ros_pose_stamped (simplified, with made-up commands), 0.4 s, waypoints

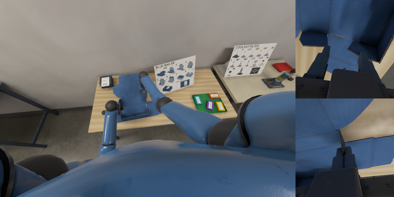R 567 -76 68, -26 -1 -97, 2 -100 0, 6. L 456 159 93, 28 0 -96, -96 -2 -28, 60. Base. Head -10 60. Camera 95 -12 861, 49 -9 -87, -18 -98 0
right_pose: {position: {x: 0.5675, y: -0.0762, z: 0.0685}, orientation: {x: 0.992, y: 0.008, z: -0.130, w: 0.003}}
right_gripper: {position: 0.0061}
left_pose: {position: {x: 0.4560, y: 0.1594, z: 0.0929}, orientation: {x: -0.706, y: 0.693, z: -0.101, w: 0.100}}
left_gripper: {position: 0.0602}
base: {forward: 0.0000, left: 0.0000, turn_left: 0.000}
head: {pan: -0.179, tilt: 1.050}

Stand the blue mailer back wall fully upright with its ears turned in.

right_pose: {position: {x: 0.5488, y: -0.0770, z: 0.0722}, orientation: {x: 1.000, y: 0.008, z: -0.001, w: 0.002}}
right_gripper: {position: 0.0001}
left_pose: {position: {x: 0.4560, y: 0.1601, z: 0.0889}, orientation: {x: -0.706, y: 0.694, z: -0.102, w: 0.103}}
left_gripper: {position: 0.0604}
base: {forward: -0.0002, left: 0.0000, turn_left: 0.000}
head: {pan: -0.178, tilt: 1.050}
